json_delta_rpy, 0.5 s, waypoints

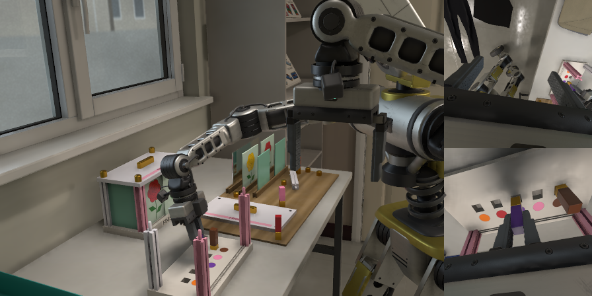R 510 -148 83, -20 16 -97, -62 -78 -1, 17. L 380 301 413, 0 0 -100, 71 -71 0, 110. Base. Camera 686 859 626, -23 -93 -28, -97 25 -4

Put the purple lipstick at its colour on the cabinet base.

{"right": {"position": {"x": -2.2, "y": 1.1, "z": -7.0}, "rotation": {"roll": -0.4, "pitch": 0.3, "yaw": 0.0}, "grip": 0.00}, "left": {"position": {"x": -0.1, "y": 0.0, "z": 0.0}}}
